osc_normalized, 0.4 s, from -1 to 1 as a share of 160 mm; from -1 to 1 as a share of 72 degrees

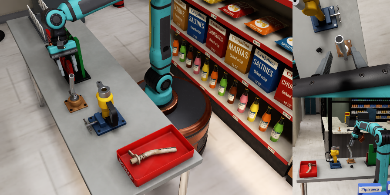R 539 302 1007, -11 33 -94, 94 33 1, 49. Camera 415 1374 1789, -14 -72 -68, -98 20 -1

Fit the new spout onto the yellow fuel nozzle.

[0.009, -0.017, -0.249, 0.000, 0.000, 0.000, 0.11]
